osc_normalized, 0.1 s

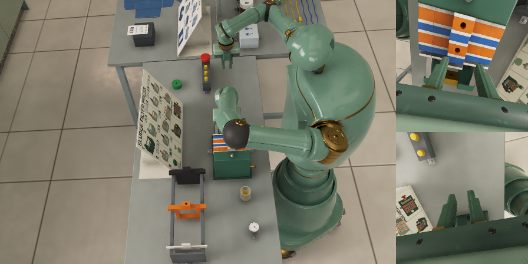R 358 -345 239, -1 -1 -100, -100 0 1, 20. L 378 -14 201, 0 0 -100, 100 -1 0, 46. Base. Camera 423 969 1584, 5 -58 -81, -100 2 -7

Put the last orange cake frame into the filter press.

[0.000, 0.000, 0.000, 0.000, 0.000, 0.000, 0.63, 0.088, 0.144, -0.002, 0.000, 0.000, 0.000, 0.17, 0.000, 0.000, 0.000]
